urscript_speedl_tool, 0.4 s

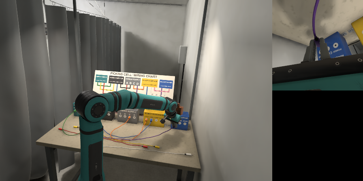R 303 625 1131, 34 87 35, -73 0 69, 12. Base. Camera 721, 1 31 95, 100 -3 0

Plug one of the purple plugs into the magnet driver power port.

speedl(in_tool([-0.039, 0.028, 0.068, -0.34, -0.01, -0.58]), a=5)
rq_move(255)
set_base([0.000, 0.000, 0.000])
